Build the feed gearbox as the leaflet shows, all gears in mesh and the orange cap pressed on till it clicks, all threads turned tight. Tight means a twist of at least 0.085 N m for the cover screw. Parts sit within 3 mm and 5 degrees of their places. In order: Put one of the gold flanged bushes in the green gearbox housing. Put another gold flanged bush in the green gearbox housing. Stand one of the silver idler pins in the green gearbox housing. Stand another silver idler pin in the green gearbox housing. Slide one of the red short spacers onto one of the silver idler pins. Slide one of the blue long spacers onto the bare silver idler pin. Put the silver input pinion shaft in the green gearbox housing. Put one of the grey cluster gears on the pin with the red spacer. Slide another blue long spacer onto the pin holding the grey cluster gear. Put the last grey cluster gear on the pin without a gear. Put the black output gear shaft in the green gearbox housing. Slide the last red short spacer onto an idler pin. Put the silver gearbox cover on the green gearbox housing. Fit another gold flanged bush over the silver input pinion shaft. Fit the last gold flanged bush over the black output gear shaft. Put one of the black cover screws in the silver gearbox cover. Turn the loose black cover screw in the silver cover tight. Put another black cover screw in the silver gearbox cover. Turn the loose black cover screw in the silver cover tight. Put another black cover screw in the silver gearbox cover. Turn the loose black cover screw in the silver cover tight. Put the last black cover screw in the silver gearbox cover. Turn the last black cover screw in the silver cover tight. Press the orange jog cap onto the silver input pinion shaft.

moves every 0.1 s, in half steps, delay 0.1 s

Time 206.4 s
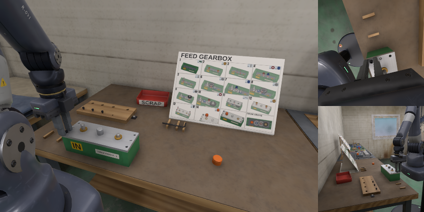C529 R428582353500600500517500598017e437450310

R502500499500390500500
R502500499500390500500
R502500499500392500500
R500498500500392500500
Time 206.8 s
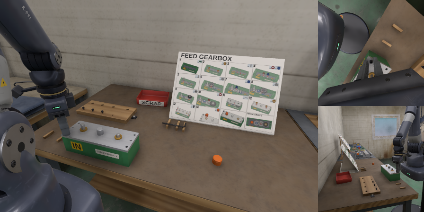C529 R429582353500600500439500579017e437450310

R500498500500390500500
R502500499502392499500
R502500499502390499500
R501500497500390500500
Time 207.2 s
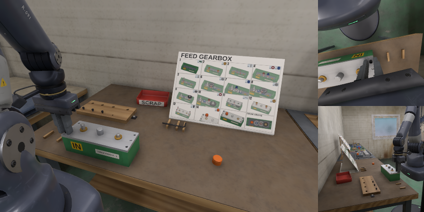C529 R429582353500600500400500509017e437450310

R501500497500390500500
R502500499499392498500
R500500500499390498500
R500500500500392500500
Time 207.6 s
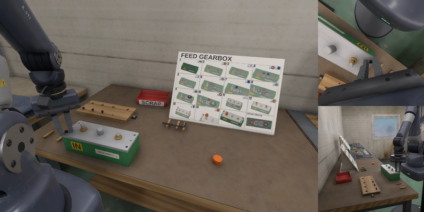C529 R429582353500600500427500432017e437450310

R502500499500392500500
R502500499500392500500
R500500500500390500500
R502498499502392499500
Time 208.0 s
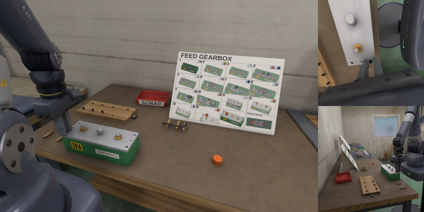C529 R428582353500600500501500400017e437450310

R502498499502392499500
R501500497500390500500
R499500498500392500500
R502500499500390500500
